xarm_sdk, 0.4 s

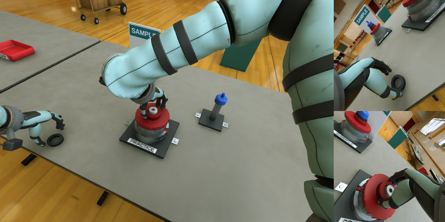R 524 -162 907, -2 -1 -100, 45 -89 0, 44, tips 14 12 104, 18 68 105, 3 68 105. L 586 133 837, 0 0 -100, -75 66 0, 52, tips 13 -7 105, 18 -72 105, 4 -71 105. Base. Head -24 32. Camera 208 -36 1259, 61 -34 -71, -39 -91 10
right.set_servo_cartesian([524.3, -161.8, 907.4, -179.9, 1.1, 26.7])
right.set_gripper_position(461)
right.move_thumb(13.5, 11.8, 104.3)
right.move_index(18.2, 67.9, 104.9)
right.move_middle(3.1, 68.3, 105.0)
left.set_servo_cartesian([585.9, 133.2, 837.1, 179.9, 0.1, -131.2])
left.set_gripper_position(548)
left.move_thumb(12.7, -7.0, 104.6)
left.move_index(17.6, -71.7, 105.3)
left.move_middle(3.8, -71.4, 105.2)
base.move(0.0, 0.0, 0.0)
head.move(-23.9, 32.0)

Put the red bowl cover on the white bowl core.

right.set_servo_cartesian([525.0, -162.4, 908.0, -180.0, 1.2, 3.0])
right.set_gripper_position(473)
right.move_thumb(12.6, 11.5, 104.3)
right.move_index(18.2, 68.7, 105.1)
right.move_middle(3.1, 69.1, 105.1)
left.set_servo_cartesian([586.6, 133.6, 837.4, 179.9, 0.1, -131.2])
left.set_gripper_position(553)
left.move_thumb(12.6, -6.7, 104.6)
left.move_index(17.6, -71.9, 105.3)
left.move_middle(3.8, -71.6, 105.3)
base.move(-0.2, -0.1, 0.0)
head.move(-23.8, 32.0)
